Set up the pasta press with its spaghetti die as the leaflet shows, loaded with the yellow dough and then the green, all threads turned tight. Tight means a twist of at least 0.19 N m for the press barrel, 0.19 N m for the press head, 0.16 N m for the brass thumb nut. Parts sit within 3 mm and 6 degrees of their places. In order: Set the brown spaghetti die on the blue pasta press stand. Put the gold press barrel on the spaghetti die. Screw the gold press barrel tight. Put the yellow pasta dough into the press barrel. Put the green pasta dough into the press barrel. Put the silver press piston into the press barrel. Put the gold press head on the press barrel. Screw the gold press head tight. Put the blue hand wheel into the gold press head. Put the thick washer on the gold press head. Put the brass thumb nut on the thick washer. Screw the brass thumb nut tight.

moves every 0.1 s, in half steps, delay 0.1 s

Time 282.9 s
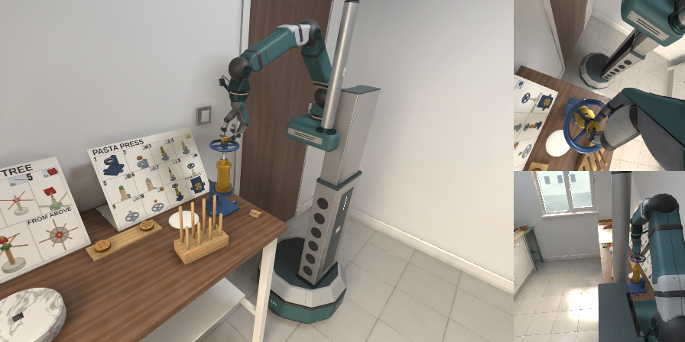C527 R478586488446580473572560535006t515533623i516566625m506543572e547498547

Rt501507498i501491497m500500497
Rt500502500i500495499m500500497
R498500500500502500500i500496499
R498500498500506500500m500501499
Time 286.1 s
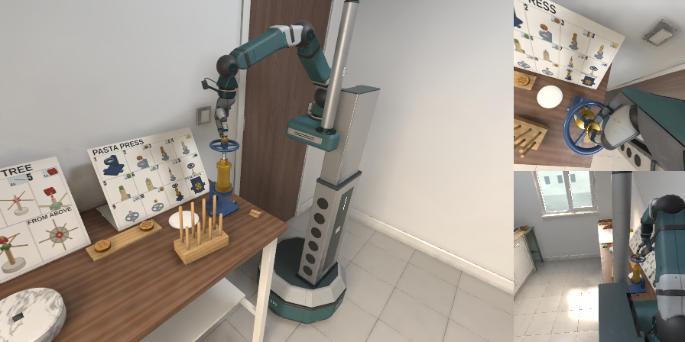C527 R476586489516580442479560577004t513535623i516564625m507544567e543498550

R515502493500602500500
R512502491502594498500
R508502492502560498500
R503502493500524500500
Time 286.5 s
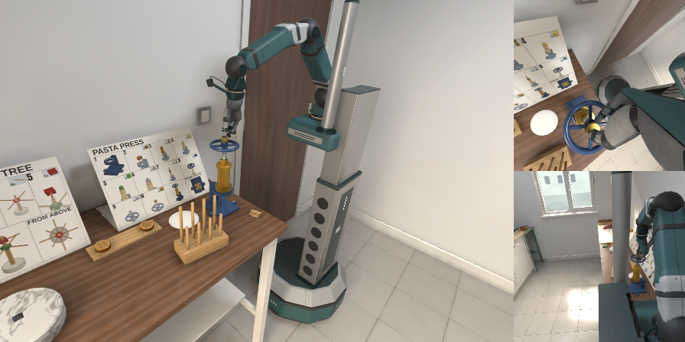C527 R477586489473580446535560571004t513535623i516564625m507544567e547496550

R499502496
hold
Rt502502499i500497499
R497502497500496500500t501501500i500499500
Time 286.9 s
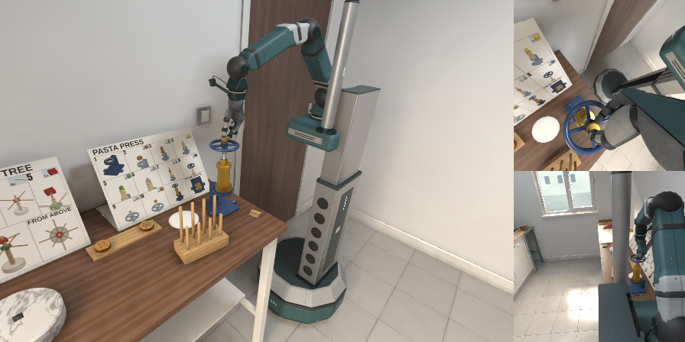C527 R477586489467580449543560567004t513535623i516564625m507544567e547496550

R497502497500486500500t500499500i500501500
R493500497500452500500t500497500i500503500
R487500499500418500500t500496500i500504500
R484502500500398500500
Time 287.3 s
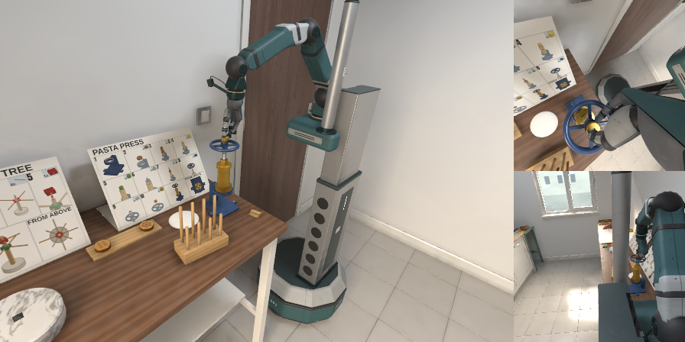C527 R477586489480580443527560575007t513533623i516566625m507544567e547496550

R484500500500396500500
R487500497500394500500
R487500495500394500500i500499500
R488500492500392500500t501496501m500500503
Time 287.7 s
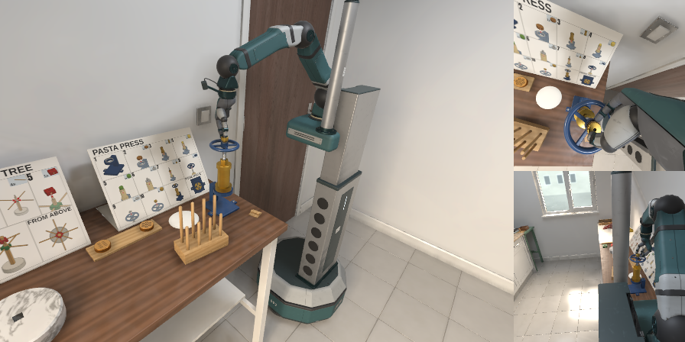C527 R476587488525580445468560573011t513530623i516568625m507544567e542499550

R490498490500390500500
R491500488498390500500i499500500m500500503
R495500487498388500500t501497500i500501500m500500502
R499500486498386500500i500501500m500500502
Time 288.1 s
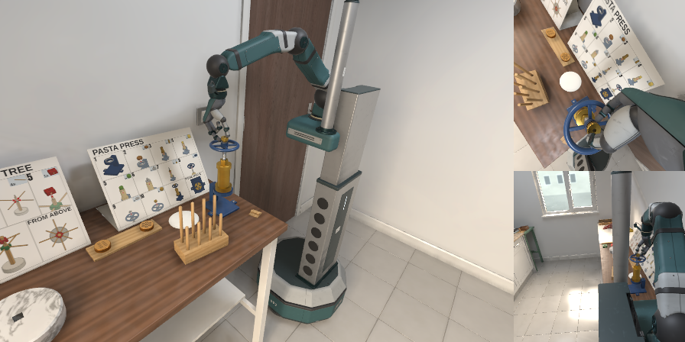C527 R474587487557580479425560528014t514527624i515568625m507544571e537505547

R501500485500386500500m500500502
R505500485500386500500m500500502
R509500486500382500500
R512500487500382500500m500500502
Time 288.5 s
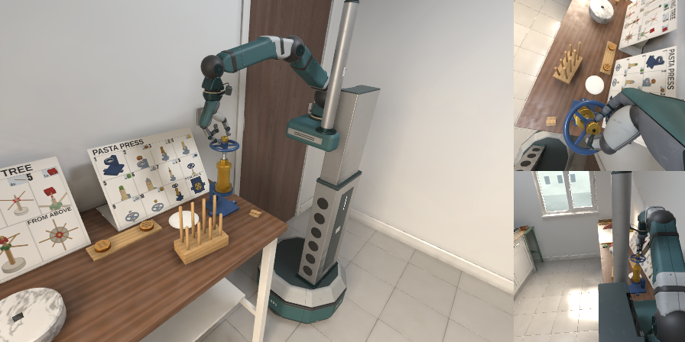C527 R475586486554580528429560463016t515525624i516569625m507544573e534512542

R512500491500380500500
R515500495500380500500
R516498497500382500500
R516498499500382500500
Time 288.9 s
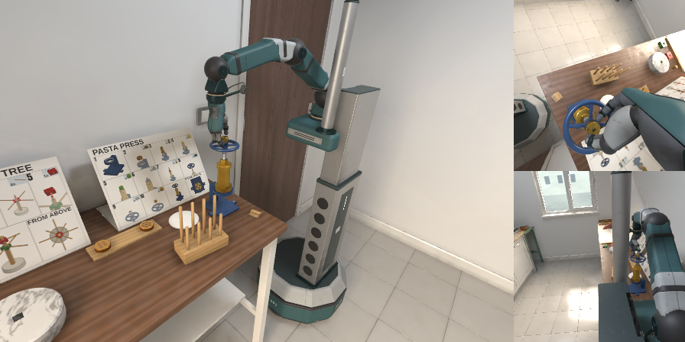C527 R476587486513580559483560422016t515525624i516569625m507544575e535514538

R515500503500382500500
R516500507500384500500
R515498511500384500500
R511498512500386500500
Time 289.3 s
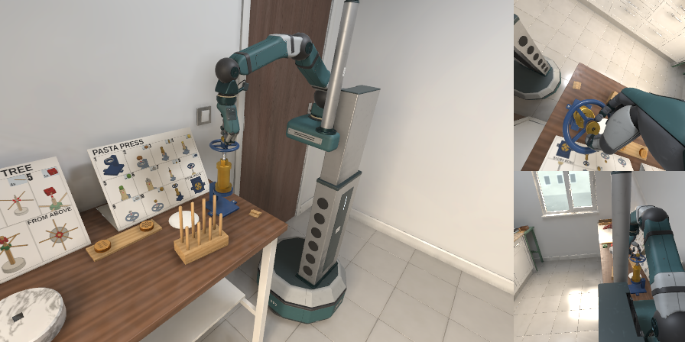C527 R477587486464580548547560436016t515525624i516569625m507544575e540509538

R509500512500388500500
R505500515500390500500
R503500516502390500500
R501500516502394500500
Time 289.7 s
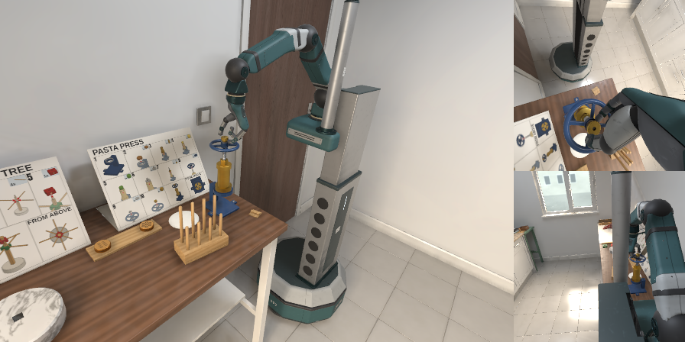C527 R478586487440580507579561490016t515525624i516569625m507544575e545502543

R497500513500400500500
R497498507500436500500
hold
R500500500
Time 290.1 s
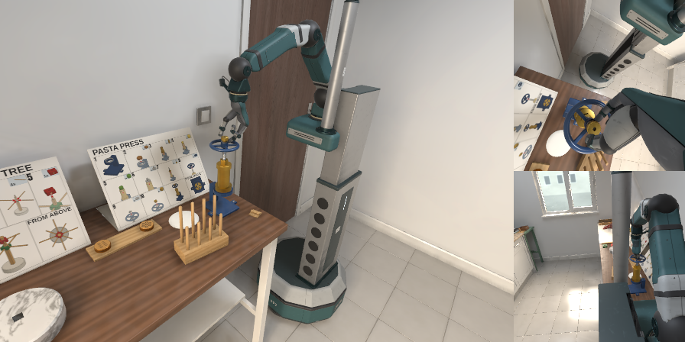C527 R478586488446580474572560535016t515525624i516569625m507544575e547498547

R500500500500500500500
Ri499500500
Rt500503501i499497501
hold
Rt500504500i500495500
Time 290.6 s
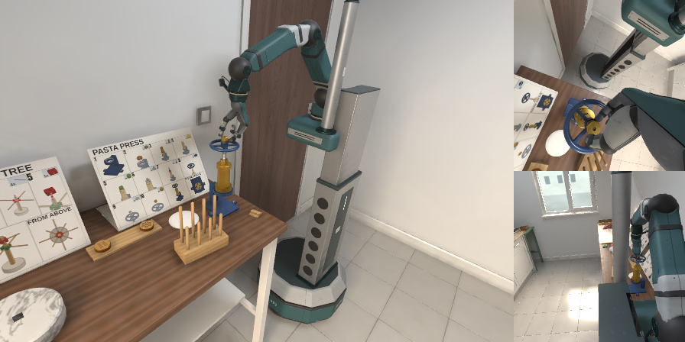C527 R478586488446580473572560535016t515525624i515569625m507544575e547498547

R500500500500502500500t500505500i501492500
Rt500505500i500497500
Rt500504500i500498499
Rt500501499i501493498
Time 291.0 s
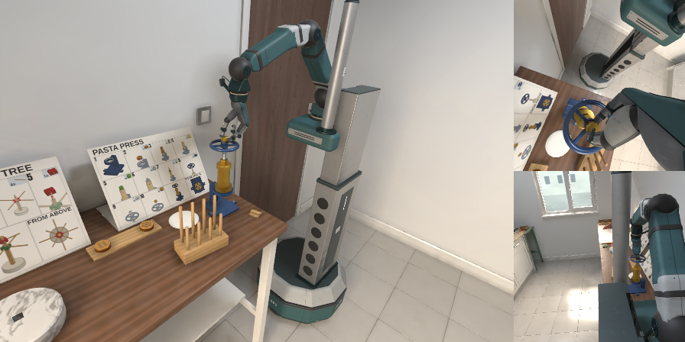C527 R478586488446580474572560534009t515530625i515565627m507544575e547498547

R498500498500502500500t501505498i502488497m500500498
R500500498500506500500t501509497i503484496m500500497
R498500498500514500500t501510497i503484495m500500497
R497500497500526500500i502484496m500500497
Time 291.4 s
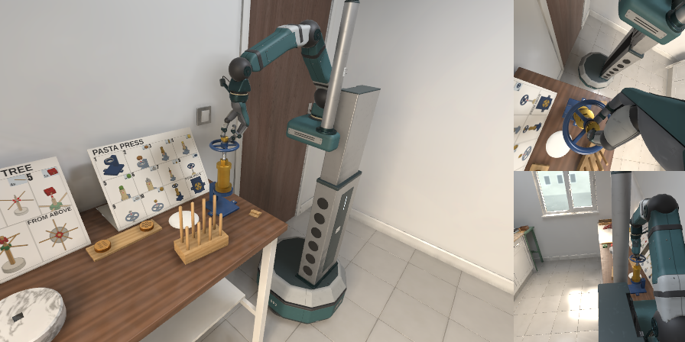C527 R478586488445580476573560532006t515533624i516564626m507544572e547498546

R498500492500556500500i502485496m500500497
R497500486500586500500t501502500i501490498m500500497
R494500483500604500500i501490497m500500497
R492500483500608500500m500500497
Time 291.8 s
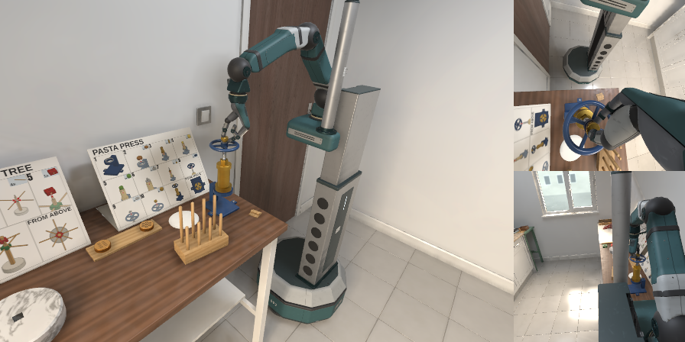C527 R478586487440580503580560497004t514534623i516564626m507544569e546500544

R491500486498610502500
R487500488498612502500
R484502491500614500500
R482502494500614500500
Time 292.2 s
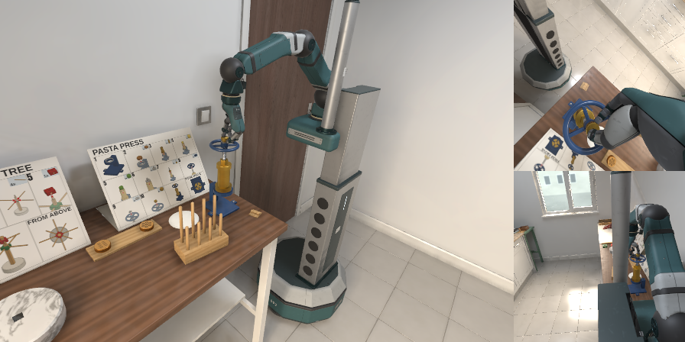C527 R478586486460580545553560441004t515534624i515563626m507544566e542507539

R481500496500616500500
R480500502498618500500
R481500506498618502500
R484500510500618500500t501503499m500500501
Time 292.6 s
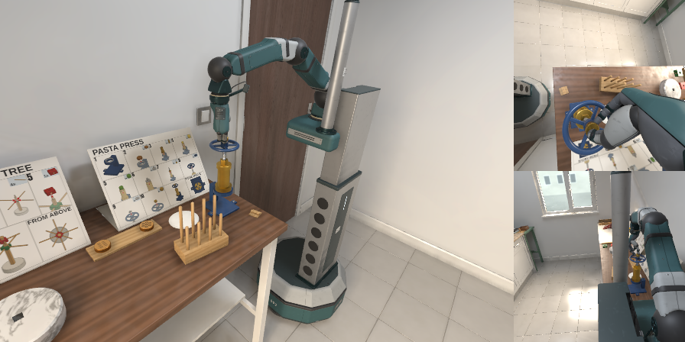C527 R476586485507580560491560421004t515534624i516562626m507544566e536514537

R487502513500618500500
R489502515500620500500
R492500518500618500500
R496500517500616500500t502504499i501492498
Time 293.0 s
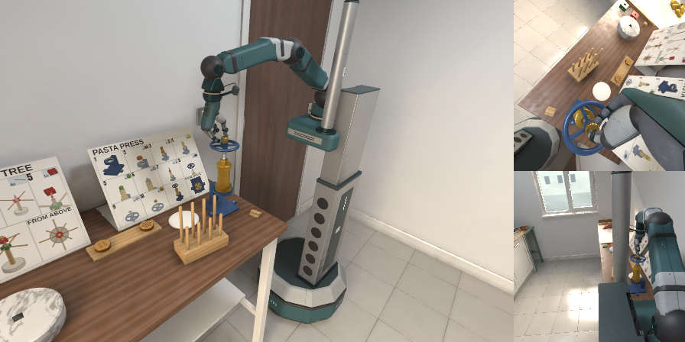C527 R475587486549580535435560454004t515533624i516562626m507544567e533514540

R500500518500616500500
R504500518500616500500
R508500517500614500500
R511500514500612500500
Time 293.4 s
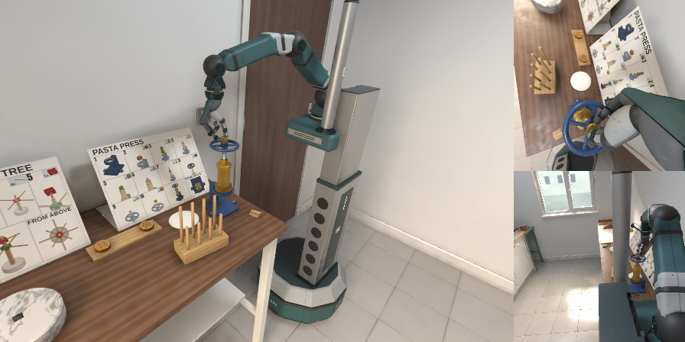C527 R474586487559580487422560518004t515534623i516562626m507544567e535508545

R513500513500610500500
R517502511500608500500
R518502506500608500500
R519502504502606498500t502502500
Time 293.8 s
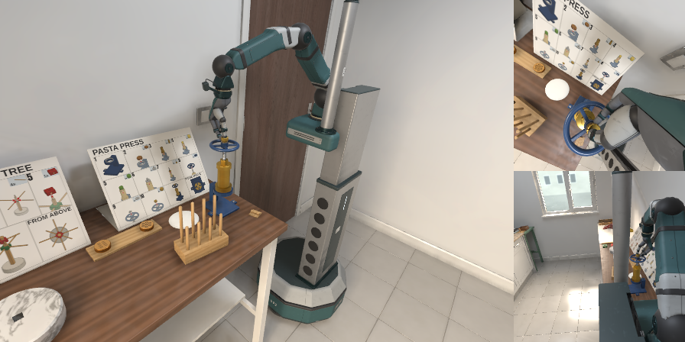C527 R475586489531580448457560567003t515535623i516562626m507544567e540501549

R520500500502604498500
R520502496500604500500
R519502492500604500500
R518502490502596498500
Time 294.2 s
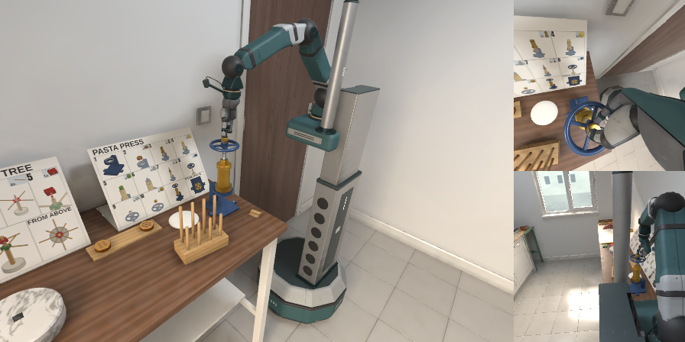C527 R476586490488579440515561578003t515535624i516562626m507544567e545497551

R514502489502562498500
hold
R502502491500504500500
hold
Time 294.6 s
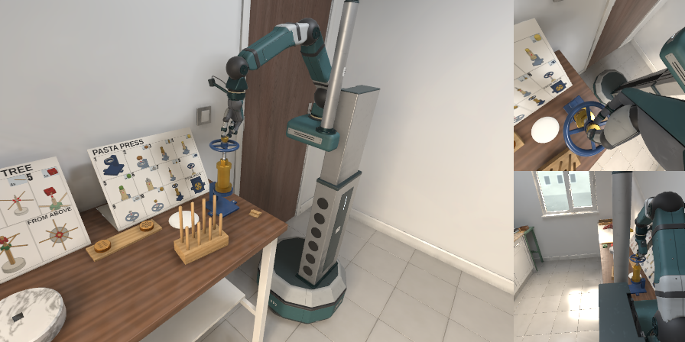C527 R477586489468580449543560568004t516534624i516562626m507544567e547496550

R500502492t501502499i500494498
Rt500501500i500498500
R500502492500498500500t500499500i500501500
R501498494500494500500t500497500i500503500
R501496494500486500500t500494500i500504499
R495494497500456500500t500487500i499510499m500500502
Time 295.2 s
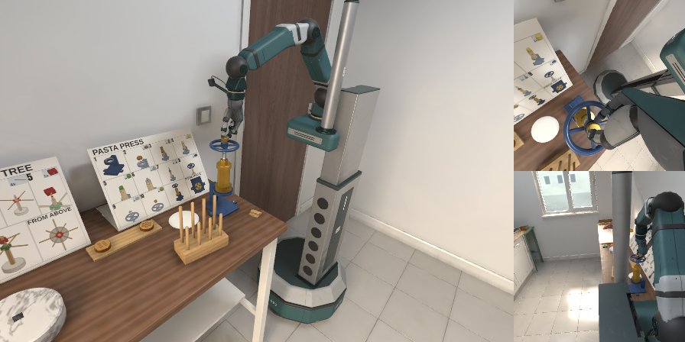C527 R477586489469580449542560568006t516533624i516565626m507544567e547496549

R490494502500420500500t500489501i499510499m500499505
R486494503500400500500i499508499m499500505
R484494503500396500500i499501500m499500504
R485496499498396500500i500498500
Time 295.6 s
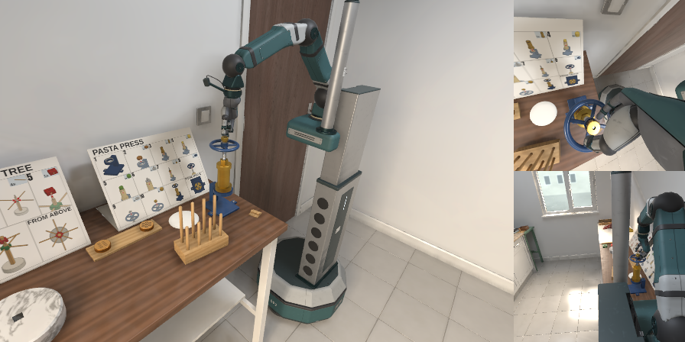C527 R476585489497580440504560580023t516521624i515576625m507543572e545497550

R487498495498394500500i500497501
R490500492500392500500i500498500m500500501
R490500490500392500500
R491500488500390500500i500499500
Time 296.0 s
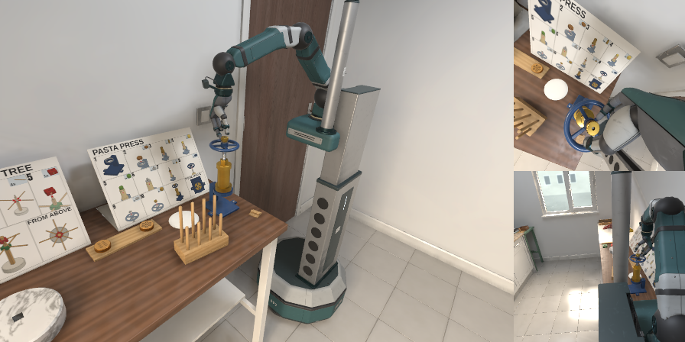C527 R475584488540580455447560560023t516520625i515574626m506543573e540501549

R495500487498388500500
R499500484498386500500
R503500485500386500500
R505500485500384500500
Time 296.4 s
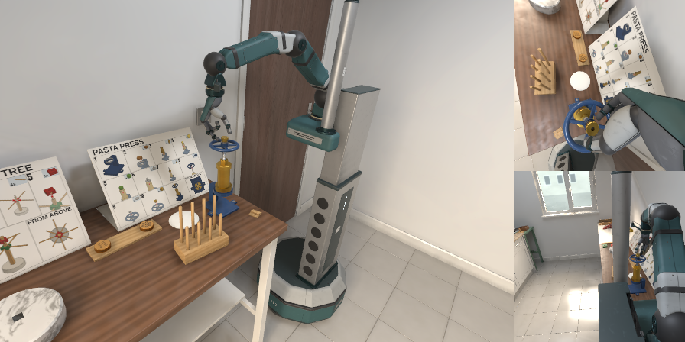C527 R475584487560580498420560503023t516520625i515574626m506543574e535508545

R507500486498388502500
R509500494489424517500
R509500502480464529500
R512500508473486535500
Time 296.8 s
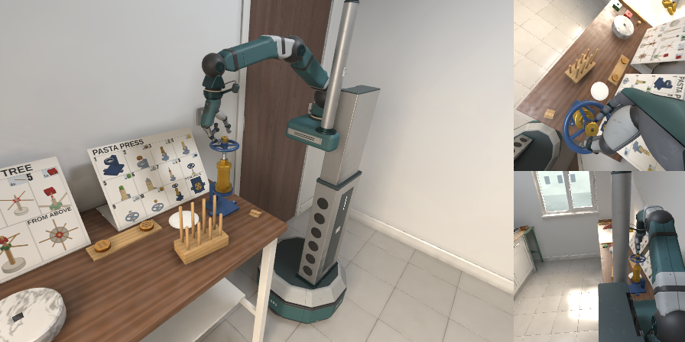C527 R475585486543583536437556447023t516520625i515574626m506543574e535510542

R510502506471490537500
R509504504473488537500
R509504504475488536500
R510504506476490538500
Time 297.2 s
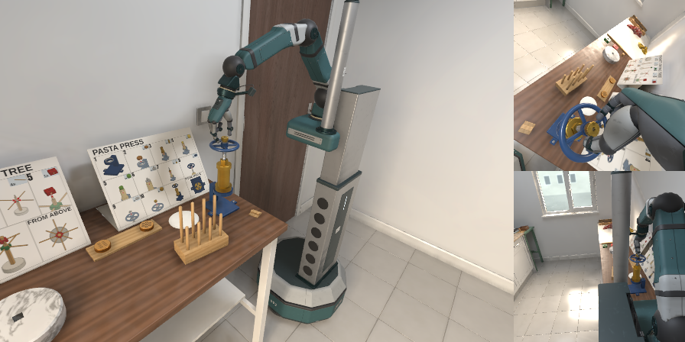C527 R476586486517596522432527432023t516520625i515574626m506543574e547496551

R508504507475490536500
R505504503485494524500
hold
hold
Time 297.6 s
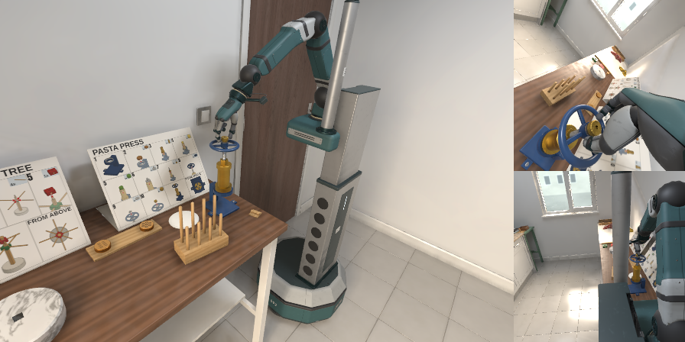C527 R476587487493599507434500425023t516520625i515574626m506543574e554489557

hold
hold
Rt500505500i500495500
hold
